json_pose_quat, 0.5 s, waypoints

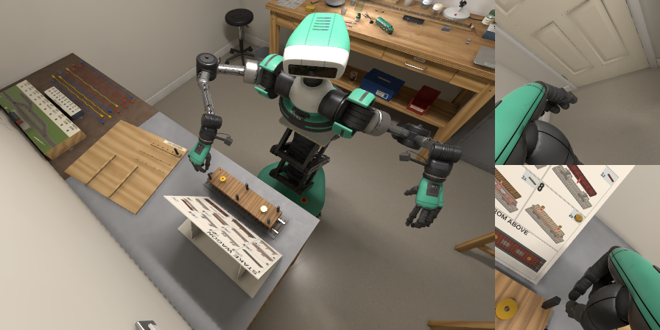R 568 -168 994, 0 0 -100, 100 1 0, 0, tips 15 39 124, 16 53 125, 7 44 71, -10 40 62, -21 39 56. L 240 540 1029, 0 0 -100, -90 -43 1, 96, tips 15 12 123, 21 -106 124, 4 -106 125, -13 -107 122, -28 -104 102. Base. Camera 825 348 1826, -39 -39 -84, -65 76 -5
{"right": {"position": [0.568, -0.168, 0.994], "rotation": [0.000, 0.702, 0.712, 0.000], "gripper": 0.000, "thumb": [0.015, 0.039, 0.124], "index": [0.016, 0.053, 0.125], "middle": [0.007, 0.044, 0.071], "ring": [-0.010, 0.040, 0.062], "little": [-0.021, 0.039, 0.056]}, "left": {"position": [0.240, 0.540, 1.029], "rotation": [0.003, 0.846, -0.533, -0.001], "gripper": 0.096, "thumb": [0.015, 0.012, 0.123], "index": [0.021, -0.106, 0.124], "middle": [0.004, -0.106, 0.125], "ring": [-0.013, -0.107, 0.122], "little": [-0.028, -0.104, 0.102]}, "base": [0.000, 0.000, 0.000]}

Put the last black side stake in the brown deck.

{"right": {"position": [0.559, -0.349, 0.988], "rotation": [0.001, 0.654, 0.757, 0.001], "gripper": 0.012, "thumb": [0.014, 0.028, 0.124], "index": [0.015, 0.065, 0.125], "middle": [0.007, 0.044, 0.075], "ring": [-0.010, 0.039, 0.065], "little": [-0.021, 0.039, 0.059]}, "left": {"position": [0.240, 0.539, 1.029]}}
